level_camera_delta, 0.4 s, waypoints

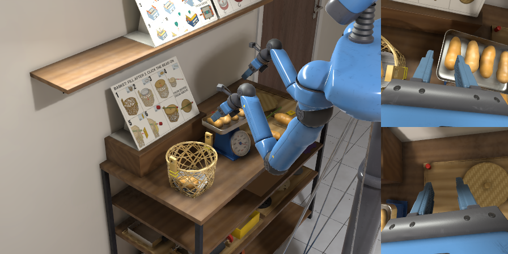R 286 1083 2233, -49 81 32, 55 0 84, 45. L 121 1103 1858, -47 76 44, 67 -2 74, 43. Base. Camera 2140, 0 53 85, 100 0 0

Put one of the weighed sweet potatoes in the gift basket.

R500500500 L517507521499505502500 B500500500
